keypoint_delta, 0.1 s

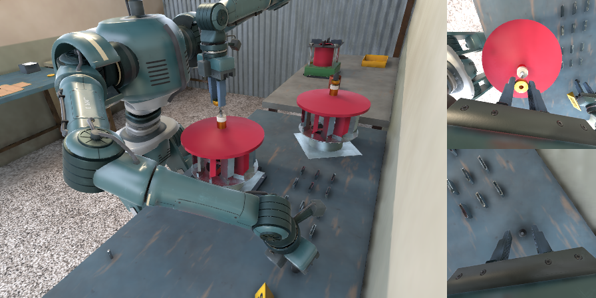R 130 520 372, 33 90 27, 63 -1 -77, 42. L -31 271 704, 0 100 0, 57 0 -82, 27. Base. Camera 561, -3 52 85, 100 6 0

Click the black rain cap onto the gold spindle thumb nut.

R500516500500500500499500500 L506506505485499522515499479 B500500500
